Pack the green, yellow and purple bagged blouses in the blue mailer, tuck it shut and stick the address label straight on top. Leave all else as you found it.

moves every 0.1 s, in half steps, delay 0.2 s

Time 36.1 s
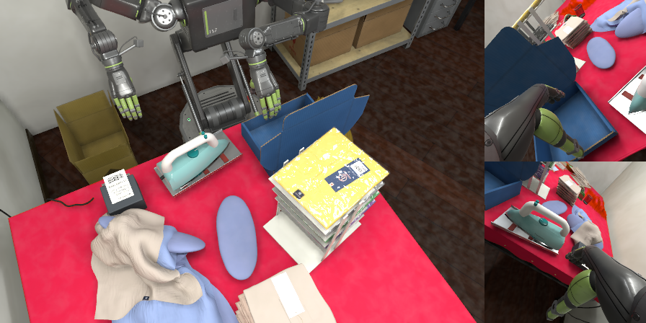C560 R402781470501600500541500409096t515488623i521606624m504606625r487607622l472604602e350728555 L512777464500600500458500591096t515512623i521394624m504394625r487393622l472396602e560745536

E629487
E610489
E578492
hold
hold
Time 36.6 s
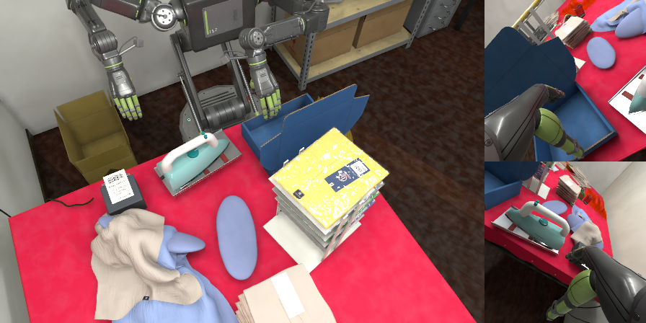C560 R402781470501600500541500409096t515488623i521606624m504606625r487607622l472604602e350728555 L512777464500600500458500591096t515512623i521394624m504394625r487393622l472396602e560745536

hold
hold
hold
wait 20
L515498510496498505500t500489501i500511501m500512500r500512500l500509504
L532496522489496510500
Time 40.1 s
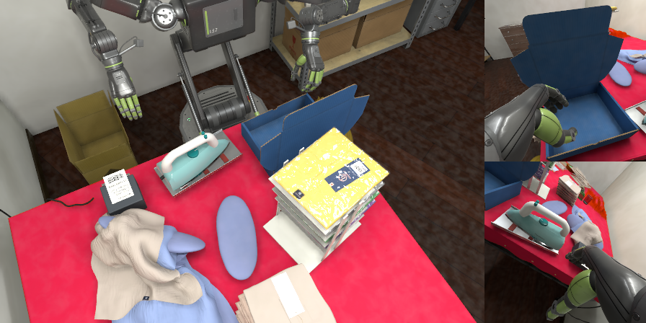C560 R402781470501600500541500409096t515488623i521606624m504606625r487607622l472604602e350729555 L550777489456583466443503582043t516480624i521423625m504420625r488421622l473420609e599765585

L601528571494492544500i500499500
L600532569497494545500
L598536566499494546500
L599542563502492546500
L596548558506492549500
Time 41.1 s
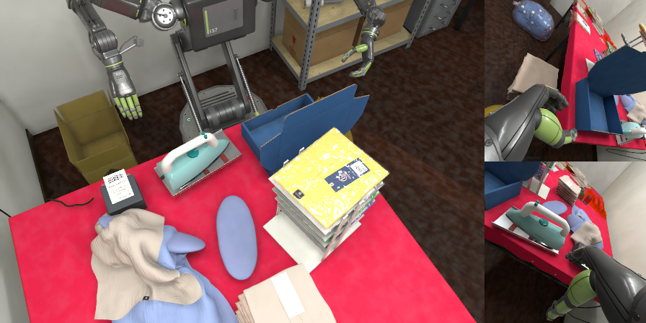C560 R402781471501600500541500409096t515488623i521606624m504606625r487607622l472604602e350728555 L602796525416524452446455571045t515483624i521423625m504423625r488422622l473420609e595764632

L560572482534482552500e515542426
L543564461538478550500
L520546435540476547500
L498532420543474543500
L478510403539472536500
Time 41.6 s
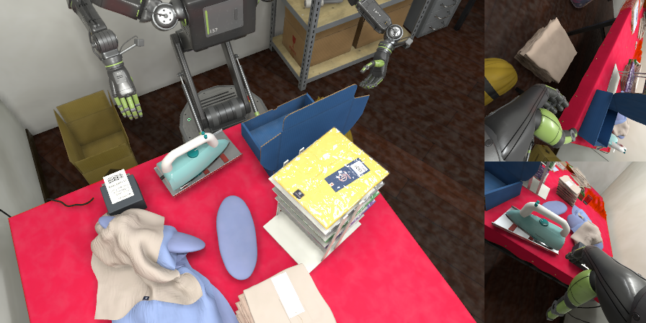C560 R402781471500600500541500409096t515488623i521606624m504606625r487607622l472604602e350729555 L621814524419496441470417547045t515483624i521423625m504423625r488422622l473420609e599775615

L465496399538472530500
L459482404533476523500
L459476418528480519500
L466478439520484512500
L478484462513490507500
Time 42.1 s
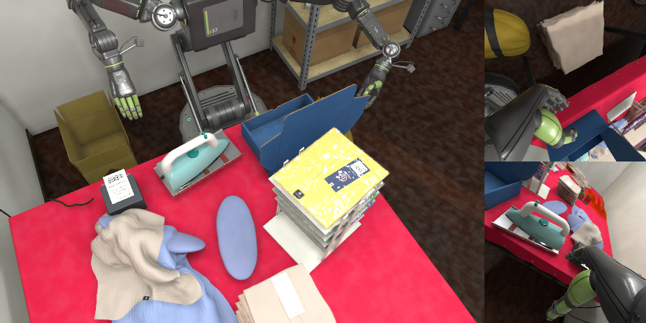C560 R402781470500600500541500409096t515488623i521606624m504606625r487607622l472604602e350729555 L616817499438496422493401511045t515483624i521423625m504423625r488422622l473420609e600776600

L492492484
L497496495
hold
hold
hold
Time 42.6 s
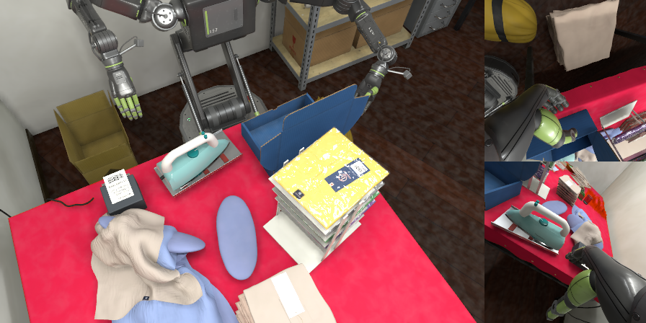C560 R402781470500600500541500409096t515488623i521606624m504606625r487607622l472604602e350729555 L611814489444500417500400500045t515483624i521423625m504423625r488422622l473420609e600774594

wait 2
R500494500 L501494502e499490503
R500480500e500482500 L501480502e500476500
R500466500e500468500 L500464500e500464500
R498458501e500460500 L499458498e500460500
R498460501e500458500 L500462500e500460500
R500474500e500470500 L498474501e500472500
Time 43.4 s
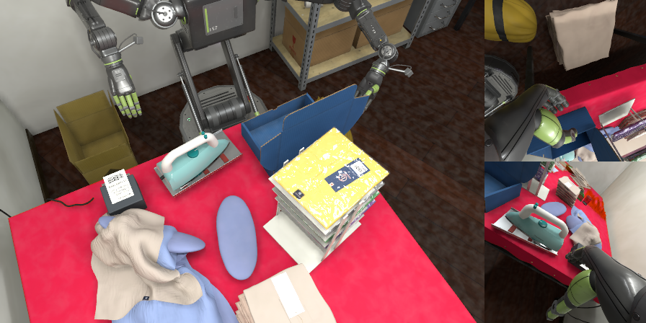C560 R402777470500600500541500409096t515488623i521606624m504606625r487607622l472604602e350725555 L611810489444500417500400500045t515483624i521423625m504423625r488422622l473420609e600770594

R500490500
hold
hold
hold
hold
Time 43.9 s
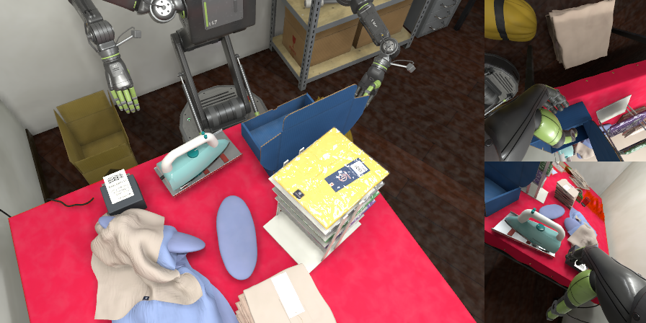C560 R402772470500600500541500409096t515488623i521606624m504606625r487607622l472604602e350719555 L611805489444500417500400500045t515483624i521423625m504423625r488422622l473420609e600764594

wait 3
B501500499
B507501494
B519503485
B533505474
B544506464
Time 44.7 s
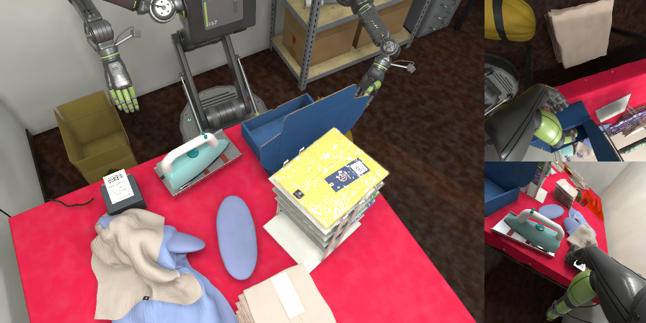C560 R401771470501600500540500408096t515488623i521606624m504606625r487607622l472604602e351719555 L610804486443500418499400501045t515483624i521423625m504423625r488422622l473420609e600764593

B552507458
B557507455
B557507454
B553507456
B546506462
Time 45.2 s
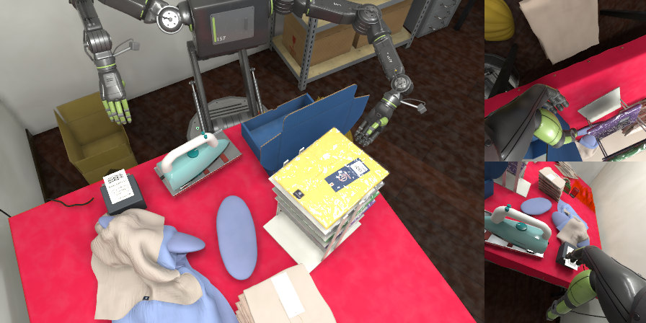C560 R398771457500600500526500404096t515488623i521606624m504606625r487607622l472604602e359719550 L607805443432500427500400500045t515483624i521423625m504423625r488422622l473420609e612764553

B538505470
B526504479
B511502490
hold
hold
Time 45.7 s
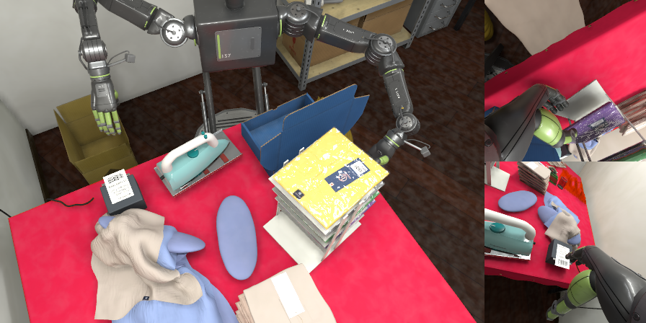C560 R394772447500600501515500401096t515488623i521606624m504606625r487607622l472604602e367719545 L600805409424500435500400500045t515483624i521423625m504423625r488422622l473420609e618764515

hold
hold
hold
hold
hold
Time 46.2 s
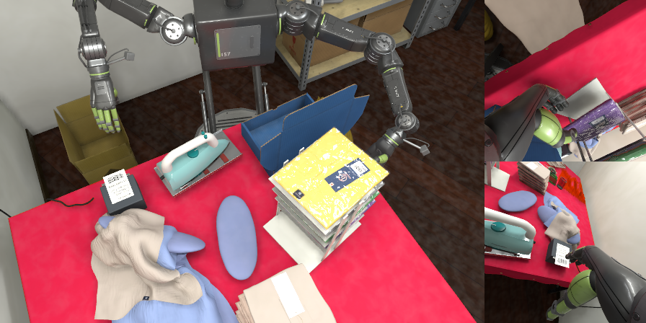C560 R393771449501600500515500401096t515488623i521606624m504606625r487607622l472604602e367719544 L600804410424500435500400500045t515483624i521423625m504423625r488422622l473420609e617764514

hold
hold
hold
hold
hold
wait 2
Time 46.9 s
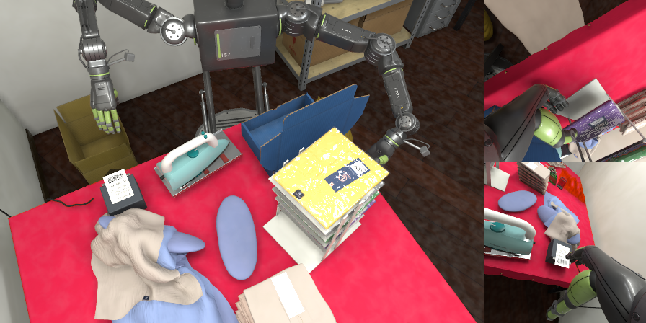C560 R393771449501600500515500401096t515488623i521606624m504606625r487607622l472604602e367719544 L600804410424500435500400500045t515483624i521423625m504423625r488422622l473420609e618764514

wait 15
L490496493
L482494484
L471492472
L461490465
L457492464
L460496466
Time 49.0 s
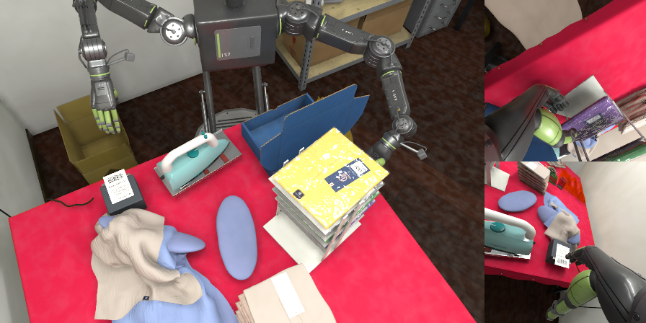C560 R394771449500600500515500401096t515488623i521606624m504606625r487607622l472604602e367719544 L595803406424500435500400501045t515483624i521423625m504423625r488422622l473420609e616764512

L471498475500498500500
L481498485
L490498496
L497498500
hold
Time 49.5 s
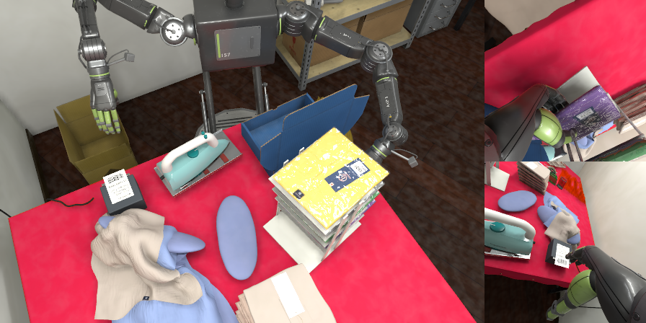C560 R393771449501600500515500401096t515488623i521606624m504606625r487607622l472604602e367719544 L587803398424500435500400500045t515483624i521423625m504423625r488422622l473420609e613764505

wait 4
L500496503
hold
hold
hold
Lt500495500i500505500m500505500r500505500l500505500
hold
Li500505500m500505500r500505500l500505500
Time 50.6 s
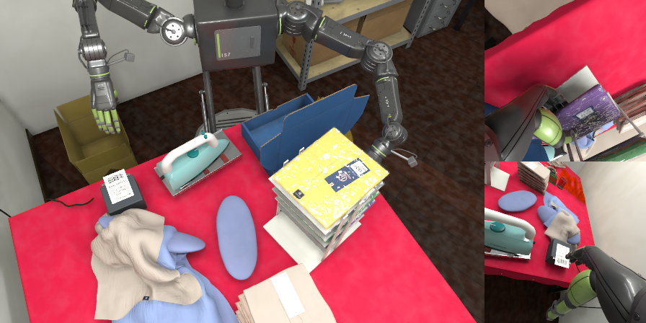C560 R393771449501600500515500401096t515488623i521606624m504606625r487607622l472604602e367719544 L587802399424500435500400500044t515483624i521423625m504423625r488422622l473420609e613764505

Lt500496500i500504500m500505500r500505500l500505500
Li500504500m500505500r500505500l500505500
Lt500496500i500504500m500505500r500505500l500505500
Lt500496500i500504500m500505500r500505500l500505500
Lt499496500i500504500m500505500r500505500l500505500
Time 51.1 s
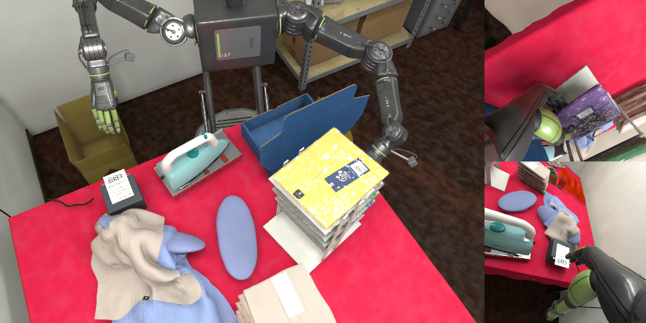C560 R393771449501600500515500401096t515488623i521606624m504606625r487607622l472604602e367719544 L587802399424500435500400500030t515476624i521431625m504432625r488431622l473429609e613764505

Lt499496500i500504500m500505500r500505500l500505500
Lt500496500i500505500m500505500r500505500l500505500
Lt500496500i500505500m500505500r500505500l500505500
Lt500496500i500505500m500505500r500505500l500505500
Lt500496500i500505500m500506500r500506500l500505500
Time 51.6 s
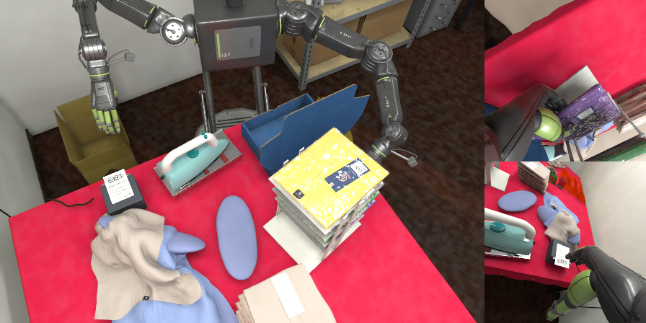C560 R393771449501600500515500401096t515488623i521606624m504606625r487607622l472604602e367719544 L587803399424500435500400500017t515470624i521438625m504439626r488438622l472437609e613764505

Lt500495500i500505500m500506500r500506500l500505500
Lt500495500i500505500m500506500r500506500l500505500
Lt500494500i500506500m500507499r500506499l500505500
Lt500492499i500507499m500507499r500506499l500505500
Lt500496499i500508499m500507499r500506499l500505500
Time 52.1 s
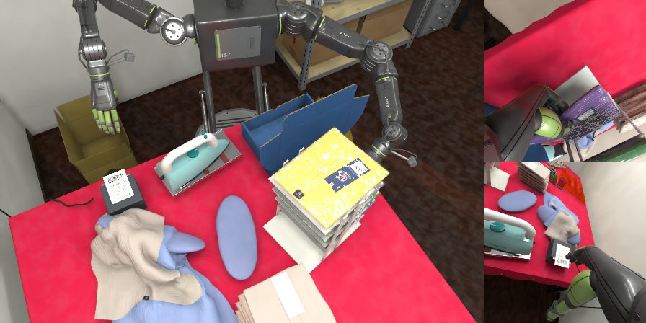C560 R393771449501600500515500401096t515488623i521606624m504606625r487607622l472604602e367719544 L587803399424500435500400500008t515467625i521443626m504446626r487446622l472445609e613764505

Li500508498l501504500
Lt501487497m500504498
Lt502474491i498512495m501506496
Lt504463485i498517492m501508494
Lt505464483i498518491m501510494
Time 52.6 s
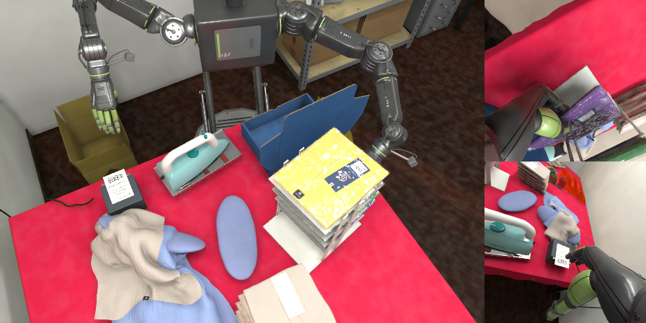C560 R393771449501600500515500401096t515488623i521606624m504606625r487607622l472604602e367719544 L587803399424500435500400500003t515467626i522448626m504451626r487452622l473451609e613764505

Lt505466484
hold
hold
hold
hold
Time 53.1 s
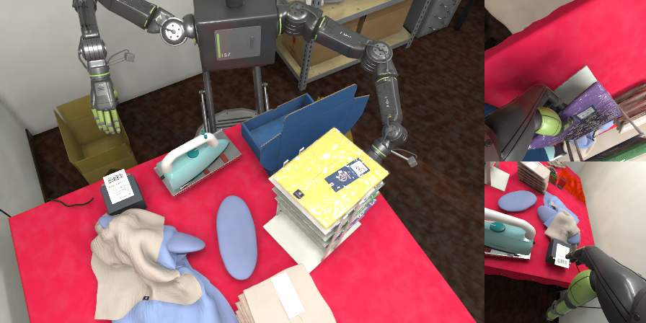C560 R393771449501600500515500401096t515488623i521606624m504606625r487607622l472604602e367719544 L587803399424500435500400500000t518460624i521444627m503449626r487453621l473451609e613764505

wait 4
L504498504
L511496512
L525494523
L539492535
L550490549500498500500
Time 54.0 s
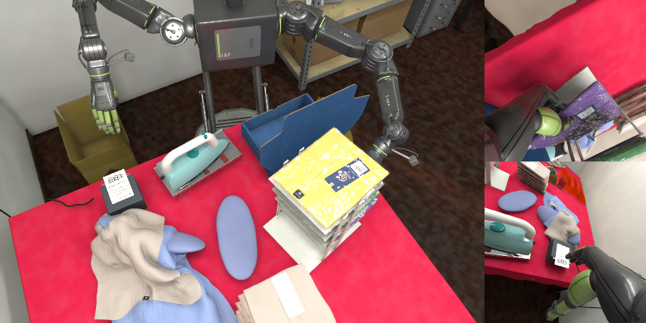C560 R393771448501600500515500401096t515488623i521606624m504606625r487607622l472604602e367719544 L588802400424500435500400500000t518460624i521444627m503449626r487453621l473451609e614764506

L555486564500496500500
L558480575500492500500
L556474585500488500500
L547464590500484500500
L542452593500480500500
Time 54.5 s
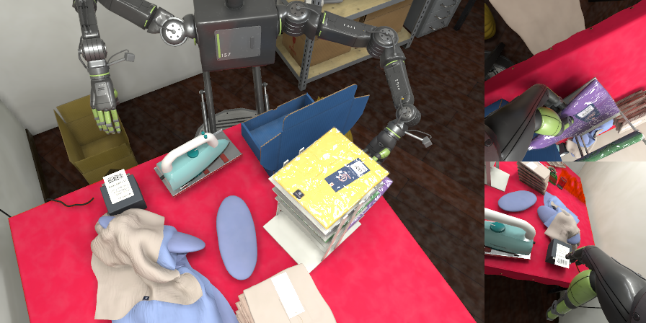C560 R394771449501600500515500401096t515488623i521606624m504606625r487607622l472604602e367719544 L603799416427500431499400500000t518460624i521444627m503449626r487453621l473451609e620762521

L533434584500480500500
L527416571500482500500
L523402553500488500500
L526394539501492501500
L537394531501494501500
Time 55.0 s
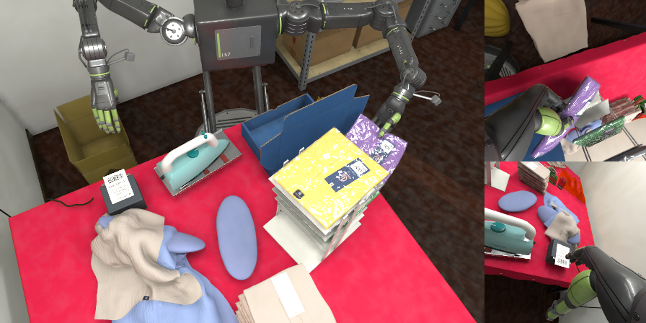C560 R394771449501600500515500401096t515488623i521606624m504606625r487607622l472604602e367719544 L613782438441500419499400500000t518460624i521444627m503449626r487453621l473451609e624755549

L552400531501496501500
L546426525500498500500
L522464512500498500500t501470485
hold
hold
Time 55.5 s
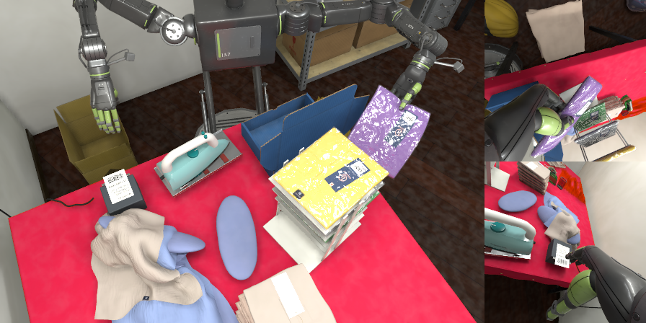C560 R394771449500600500515500401096t515488623i521606624m504606625r487607622l472604602e367719544 L624759447445501417500400499000t518459624i521444627m503449626r487453621l473451609e623753554

hold
hold
hold
hold
hold
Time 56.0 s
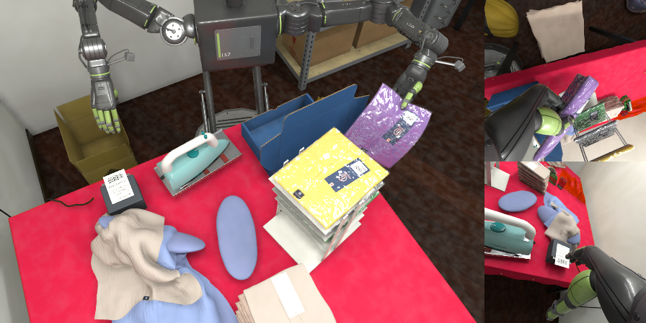C560 R394771449500600500515500401096t515488623i521606624m504606625r487607622l472604602e367719544 L624758447445501417500400498000t520459624i521443627m503450626r487453621l473451609e623753554

L532466522501498501500
L564436547503496500500
L569426567504496499500
L556432579506496500500
L537444591506498500500
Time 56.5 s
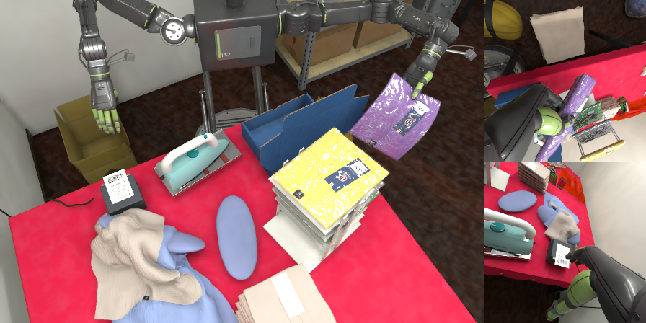C560 R394771449500600500515500401096t515488623i521606624m504606625r487607622l472604602e367719544 L632750453446503416500400497000t521458624i521443627m503450626r487453621l473451609e623753554

L519456604504500499500e496506537
L494470610506502497500i499524490e492514555
L470484611506504497500e486518566
Re499502499 L448496602506508497500e477524574
L430508592506510497500
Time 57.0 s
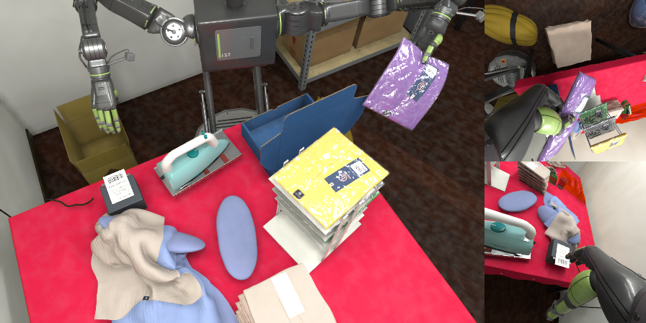C560 R394771449500600500515500401096t515488623i521606624m504606625r487607622l472604602e367719544 L638739480447508416499400492000t522457623i520442627m503451626r487453621l473451609e622754562

L412516576506512497500e461514590
L401522561506514497500e454502591
L391524545504516496500e456502575
L386524528504516496500t496475487
L382524507504518496500m501507496
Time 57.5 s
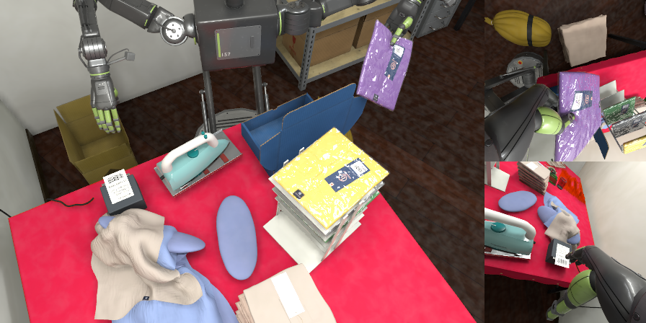C560 R394771449500600500515500401096t515488623i521606624m504606625r487607622l472604602e367719544 L616743502440513421495401487000t524455623i519442627m504453625r487453621l473451609e613758584

L381522491503520494500
L383520476503520494500
L385516460503518494500e522494468
L391512446503518494500
L397508435502520496500
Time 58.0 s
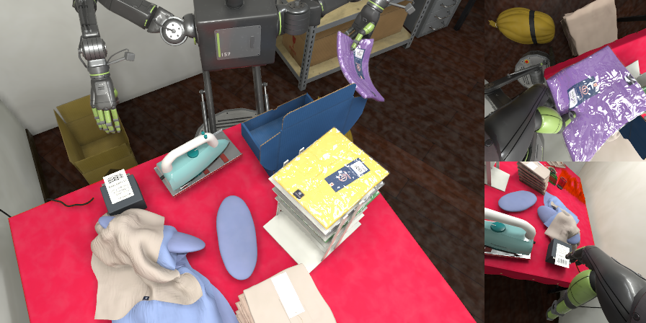C560 R393771449500600500515500401096t515488623i521606624m504606625r487607622l472604602e367719544 L585749502430519431488402485000t528453622i518442627m504457622r487453621l473451609e608759592

L404504425502520496500
L411500419500518494500
L421496420500516494500
L431496425500514494500
L452496441500510497500
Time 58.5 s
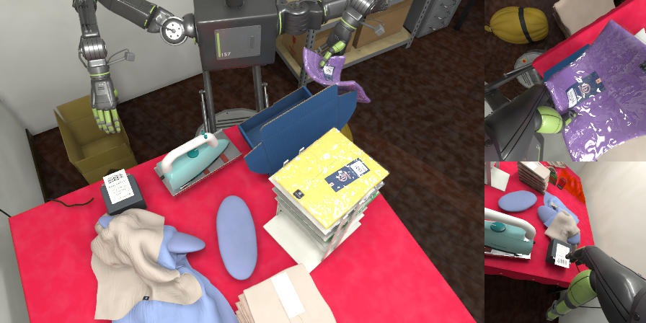C560 R394771449500600500515500401096t515488623i521606624m504606625r487607622l472604602e367719544 L558750483421524444480403486000t529452621i518442627m504458622r487453621l473451609e620753567

L471496461499506499500
L486496483
L496498496500502500500
hold
hold
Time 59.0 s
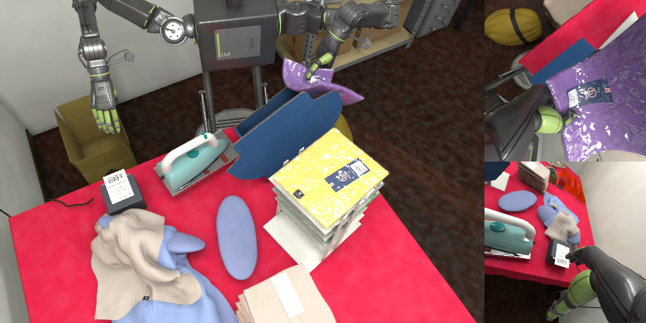C560 R393771449501600500515500401096t515488623i521606624m504606625r487607622l472604602e367719544 L548749472418526448477403488000t529453622i518443627m504458622r487453621l473451609e624750542

hold
hold
L500500497
L502500496
hold
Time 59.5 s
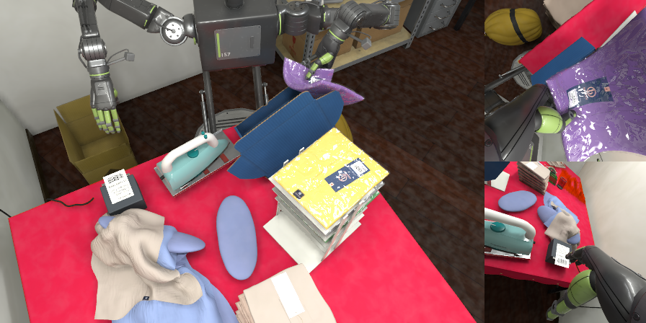C560 R393771449501600500515500401096t515488623i521606624m504606625r487607622l472604602e367719544 L548749472418526449478403488000t529453622i518443627m504458622r487453621l473451609e624751542

L500500497
hold
hold
hold
hold
hold
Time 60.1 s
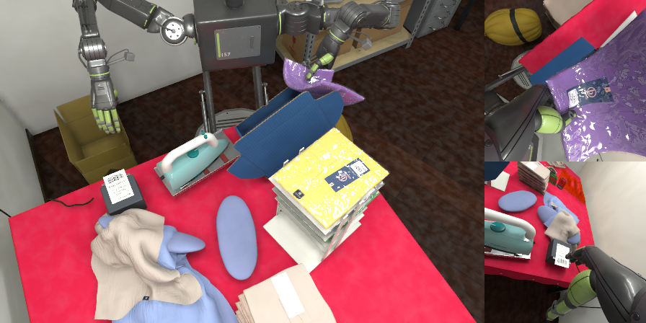C560 R393771449501600500515500401096t515488623i521606624m504606625r487607622l472604602e367719544 L549750472418526449478403487000t529453622i518443627m504458622r487453621l473451609e624751542

hold
hold
hold
hold
hold
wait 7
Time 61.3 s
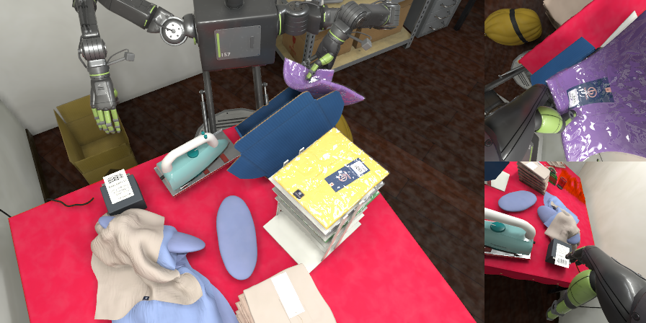C560 R393771449501600500515500401096t515488623i521606624m504606625r487607622l472604602e367719544 L549750472418526449478403488000t529452621i518443627m504458622r487453621l473451609e624751542

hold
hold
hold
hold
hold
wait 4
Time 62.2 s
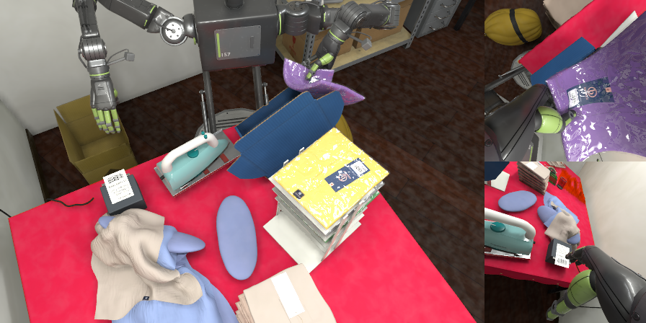C560 R393771449501600500515500401096t515488623i521606624m504606625r487607622l472604602e367719544 L549750472418526449478403488000t529452621i518443627m504458622r487453621l473451609e624751542

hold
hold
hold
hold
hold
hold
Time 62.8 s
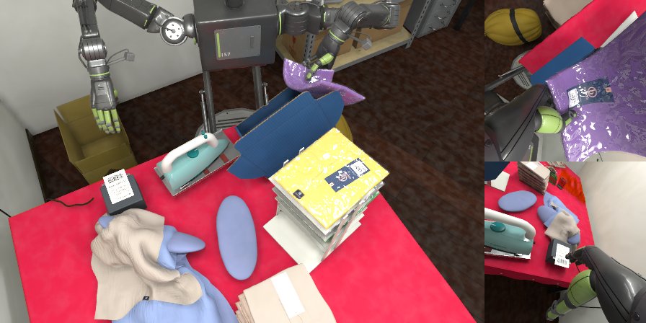C560 R393771449501600500515500401096t515488623i521606624m504606625r487607622l472604602e367719544 L549750472418526449478403488000t529452621i518443627m504458622r487453621l473451609e624751542

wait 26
L504500502
L508502503500500500500
L517504506
L524506508501498499500
L529508511
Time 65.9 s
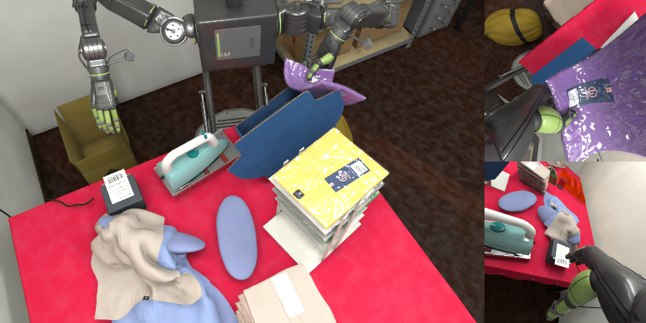C560 R393771449501600500515500401096t515488623i521606624m504606625r487607622l472604602e367719544 L550750473418525448478403488000t529452621i518443627m504458622r487453621l473451609e624751543

L531510512500498500500
L532508514500498500500
L532508514500498500500
L531508512500498500500m501502499
L529508511503498500500
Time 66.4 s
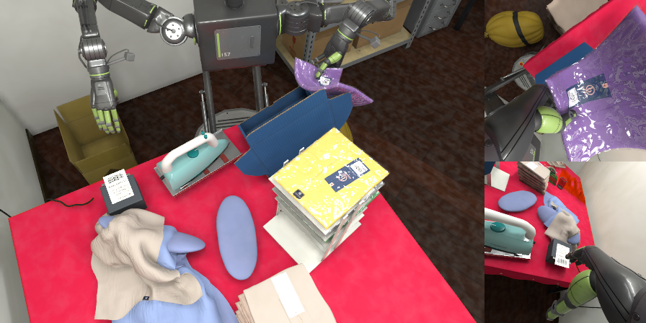C560 R393771449501600500515500401096t515488623i521606624m504606625r487607622l472604602e367719544 L557752476420526446478403487000t529452621i518443627m504458622r487453621l473451609e623751555

L531506512503498500500
L531504512500498500500e493508534
L532502514500498500500
L532502514500496500500
L532502514
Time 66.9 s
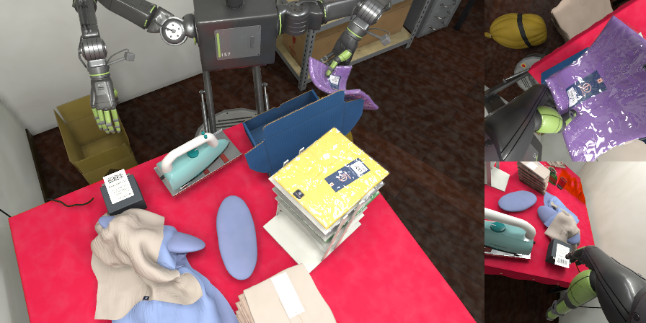C560 R393771449501600500515500401096t515488623i521606624m504606625r487607622l472604602e367719544 L566754480421526444479403486000t530452621i518443627m505458622r487453621l473451609e621752566

L529502513501498499500
L529500513501496499500
L531500515500496500500
L532500514500498500500
L532500514500498500500
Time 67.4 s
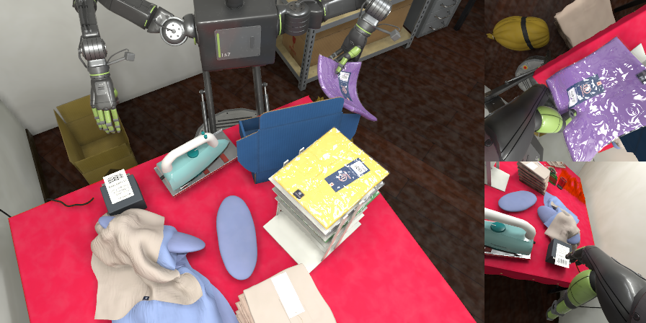C560 R394771449501600500515500401096t515488623i521606624m504606625r487607622l472604602e367719544 L575755484424526441479403485000t531451621i518443627m505458622r487453621l473451609e618753574

L532498516500496500500
L532496522500496500500
L532488528500496500500
L533482535501494499500
L533476540501494499500e487508527
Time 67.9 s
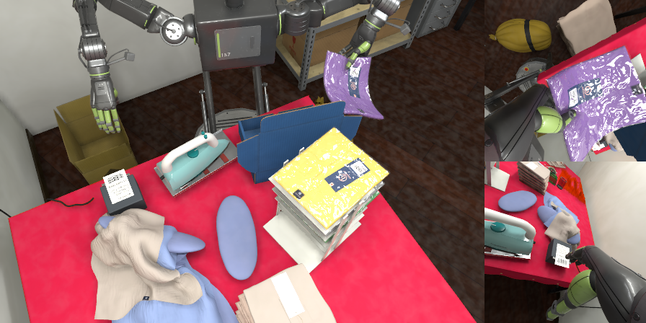C560 R393771449501600500515500401096t515488623i521606624m504606625r487607622l472604602e367719544 L584755490426525438480403485000t529452621i518442627m505458622r487453621l473451609e614753582

L533474543500494500500e485512525
L532474539
L527478535500496500500
L519484526500496500500
L512488516
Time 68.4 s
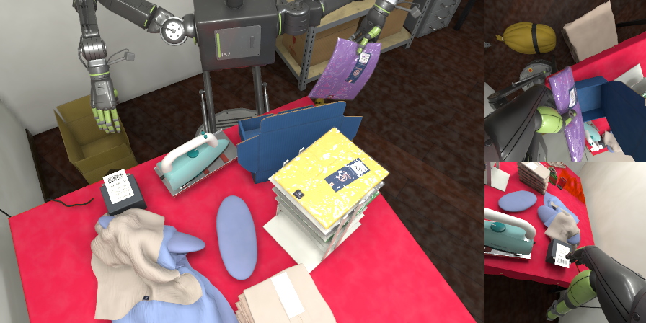C560 R393771449501600500515500401096t515488623i521606624m504606625r487607622l472604602e367719544 L593749501429526435480403483000t530451621i518443627m505459622r487453621l473451609e610755588

L506494506
L503498500
hold
hold
hold
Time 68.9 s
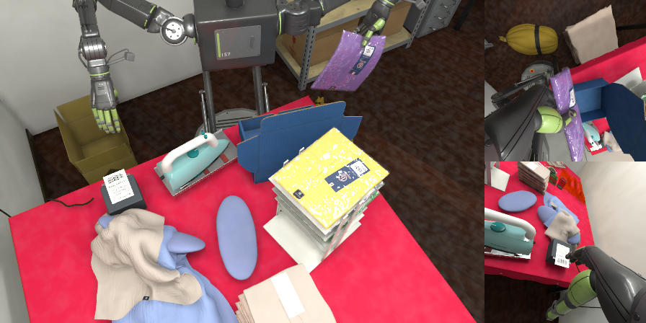C560 R393771449501600500515500401096t515488623i521606624m504606625r487607622l472604602e367719544 L596747505430526433480403483000t530451621i518443627m505459622r487453621l473451609e609755590

hold
hold
hold
hold
hold
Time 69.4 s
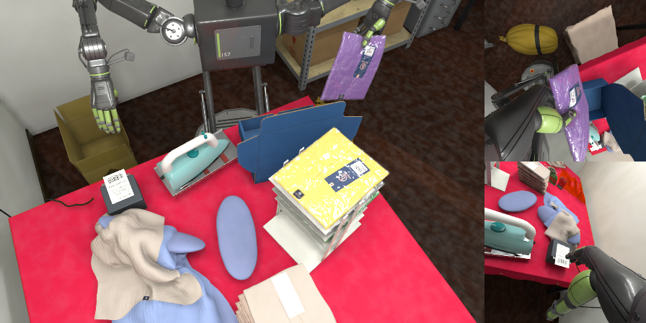C560 R393771449501600500515500401096t515488623i521606624m504606625r487607622l472604602e367719544 L597747505430526433480403483000t530451621i518443627m505459622r487453621l473451609e609755590

hold
hold
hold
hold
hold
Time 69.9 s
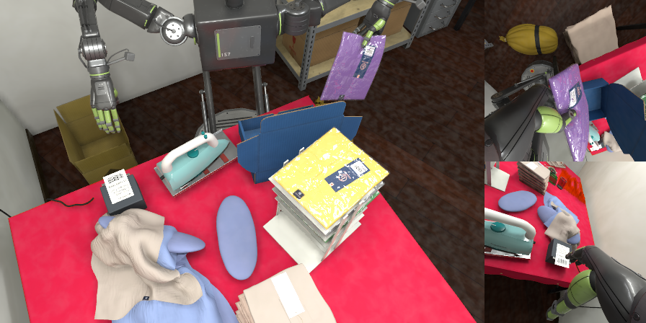C560 R393771449501600500515500401096t515488623i521606624m504606625r487607622l472604602e367719544 L597747505430526433480403483000t530451621i518443627m505459622r487453621l473451609e609755590

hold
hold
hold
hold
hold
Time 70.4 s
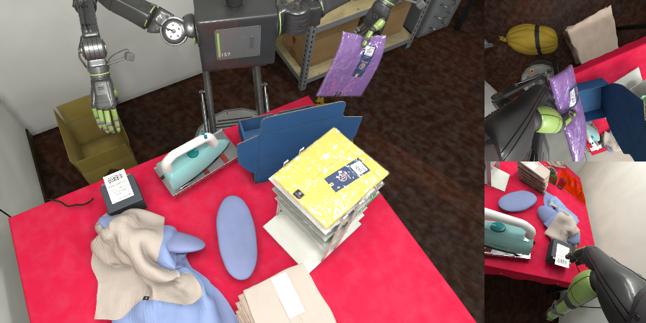C560 R393771449501600500515500401096t515488623i521606624m504606625r487607622l472604602e367719544 L596747505430526433480403483000t530451621i518443627m505459622r487453621l473451609e609755590

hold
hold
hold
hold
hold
